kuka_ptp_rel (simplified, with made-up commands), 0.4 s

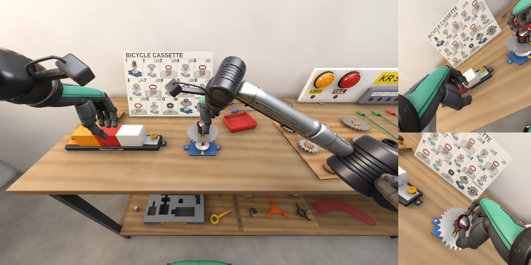R joints 77 28 -59 113 -136 97 -116, 508 -14 991, 1 7 -100, 100 9 1, 24, tips 16 20 107, 16 72 108, 7 45 63, -10 42 56, -22 42 51. L joints 101 81 -67 138 77 -86 56, 415 234 1057, 2 1 -100, -100 0 -2, 26, tips 15 -26 124, 21 -68 125, 4 -67 125, -12 -68 122, -28 -70 109. Torso joints 219. Base. Head 0 33. Camera 156 0 1275, 75 0 -67, 0 -100 0

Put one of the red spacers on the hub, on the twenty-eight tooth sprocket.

R: PTP_REL {A1 -0.27, A2 0.13, A3 -0.22, A4 0.11, A5 -0.25, A6 -0.28, A7 0.10}
R: GRIP(8.6)
L: GRIP(26.1)
